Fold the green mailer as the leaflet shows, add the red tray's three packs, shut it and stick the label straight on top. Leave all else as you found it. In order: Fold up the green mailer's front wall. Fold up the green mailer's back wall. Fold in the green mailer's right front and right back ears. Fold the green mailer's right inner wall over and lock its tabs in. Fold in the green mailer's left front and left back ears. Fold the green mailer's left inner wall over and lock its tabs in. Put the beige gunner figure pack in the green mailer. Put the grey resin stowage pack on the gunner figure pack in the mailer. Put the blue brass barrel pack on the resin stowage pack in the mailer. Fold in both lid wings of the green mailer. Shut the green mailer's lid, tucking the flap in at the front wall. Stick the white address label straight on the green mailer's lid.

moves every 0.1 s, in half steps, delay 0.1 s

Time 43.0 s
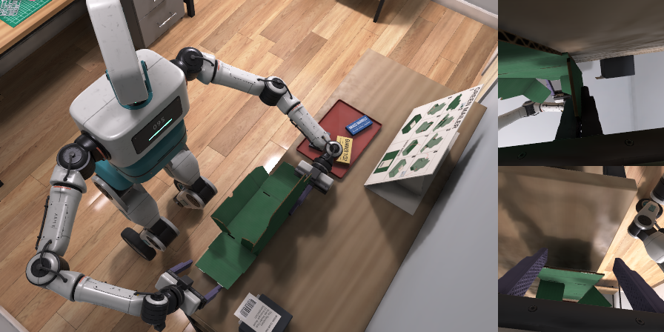C562 R477829332539576552420500560110e379778320 L542825381441515421580501440003e530800487

R501450550502508491500 L495508496507498495500
R495466563495512493500 L498506496505498494500
R494482572488514496500 L501506496505498494500
R496504572479516501500 L501506496508498493500
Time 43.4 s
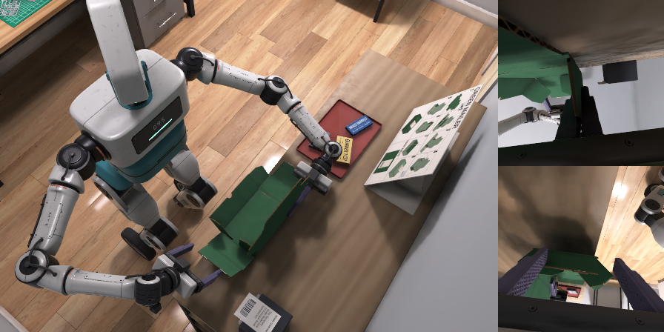C562 R477818344547574548425505566110e370775320 L541827380441521422580501440003e531799488

R503522569471520505500 L498506496508500493500
R510528567462522508500
R515528564457524515500
R525530548456526516500e625462495
